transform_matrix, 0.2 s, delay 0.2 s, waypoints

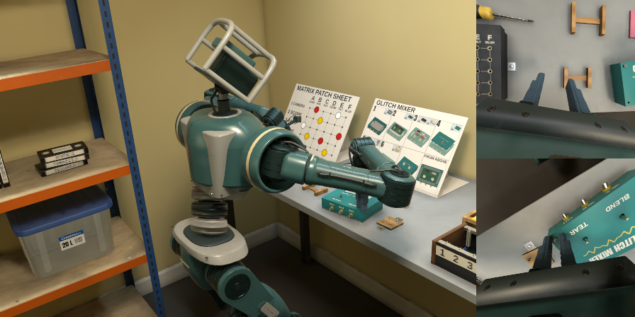R 398 -195 57, 0 2 -100, 24 97 2, 15. L 425 162 114, 45 -9 -89, -18 -98 0, 40. Base. Camera -654 -1226 828, 47 80 -37, 84 -53 -9
right matrix: -0.971 0.238 0.004 0.398 0.238 0.971 0.021 -0.195 0.001 0.021 -1.000 0.057; gripper: 0.015
left matrix: 0.874 -0.182 0.450 0.425 -0.160 -0.983 -0.088 0.162 0.459 0.005 -0.888 0.114; gripper: 0.040
base: 0.000 0.000 0.000

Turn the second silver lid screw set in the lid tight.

right matrix: -0.975 -0.221 0.002 0.399 -0.221 0.975 0.022 -0.195 -0.007 0.021 -1.000 0.057
left matrix: 0.876 -0.166 0.453 0.425 -0.148 -0.986 -0.076 0.162 0.459 0.000 -0.888 0.114
base: 0.000 0.000 -0.001
